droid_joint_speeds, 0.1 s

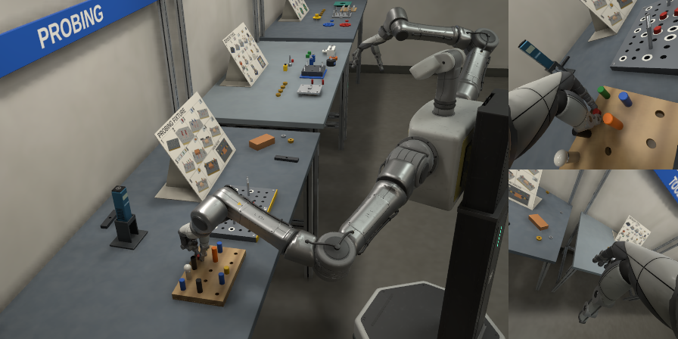R joints 9 110 18 122 99 -72 41, 508 -442 298, 0 0 -100, 100 0 0, 104, tips 9 -10 133, 25 112 135, 7 113 135, -11 113 131. L joints 3 74 16 91 85 -73 -18, 531 674 37, 0 0 -100, -96 26 0, 2, tips 16 -37 134, 17 -64 135, 7 -47 77, -11 -43 68. Torso joints 584. Base. Camera -357 1549 1000, 53 -70 -48, -81 -58 -5

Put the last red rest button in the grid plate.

[0.00, 0.00, 0.00, 0.00, 0.00, 0.00, 0.00, 0.00, 0.000, 0.000, 0.000, 0.000, 0.000, 0.000, 0.000, 0.000, 0.000, 0.000, 0.000, 0.000, 0.05, 0.12, 0.07, 0.05, 0.08, -0.12, 0.11, 1.00, 0.000, 0.000, 0.000, 0.000, 0.000, 0.000, 0.000, -0.001, -0.012, 0.000, 0.000, -0.010, 0.001, 0.000, 0.000, 0.00]
